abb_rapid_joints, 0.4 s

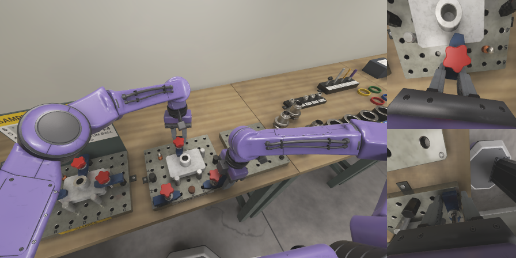R joints 106 61 60 132 -69 -76 -8, 362 -162 15, -2 17 -98, -99 -13 0, 42. L joints 107 -7 51 56 -16 -92 65, 540 -30 51, -17 2 -98, 14 99 0, 28. Torso joints 701. Base. Camera 126 -13 588, 64 -11 -76, -17 -99 0
T_ROB_R: MoveAbsJ [105.9,61.1,59.8,132.4,-69.1,-75.6,-8.1], vmax, fine, tool0;
T_ROB_R: g_MoveTo 41.6;
T_ROB_L: MoveAbsJ [107.2,-6.9,50.5,55.5,-16.1,-91.7,65.5], vmax, fine, tool0;
T_ROB_L: g_MoveTo 27.7;
Set_torso [700.8];
Set_base [0.0,0.0,0.0];

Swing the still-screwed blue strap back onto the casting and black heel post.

T_ROB_R: MoveAbsJ [105.9,61.1,59.8,132.4,-69.0,-75.7,-8.1], vmax, fine, tool0;
T_ROB_L: MoveAbsJ [109.5,-4.3,48.2,59.5,-14.3,-86.8,77.3], vmax, fine, tool0;
T_ROB_L: g_MoveTo 0.3;
Set_base [-0.1,0.0,0.0];
